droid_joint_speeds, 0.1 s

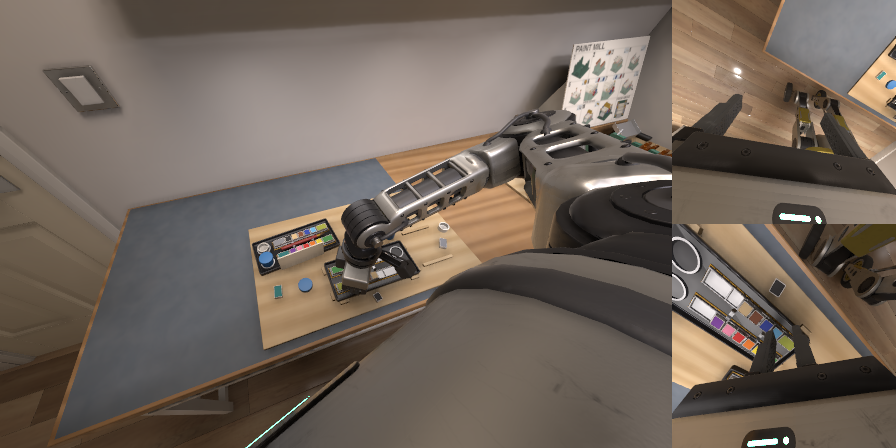R joints 64 62 -101 135 -123 76 36, 264 -209 58, 0 0 -100, -67 75 0, 24. L joints 103 79 -79 130 -72 107 -126, 300 300 321, 0 0 -100, 0 -100 0, 110. Torso joints 466. Base. Head -34 50. Camera 104 -43 534, 53 -36 -77, -56 -83 0

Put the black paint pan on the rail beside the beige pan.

[-0.18, 0.29, 0.04, 0.19, -0.16, -0.05, 0.65, 0.78, 0.00, 0.00, 0.00, 0.00, 0.00, 0.00, 0.00, 0.00, 0.000, 0.000, 0.000, 0.00, 0.00, 0.00]
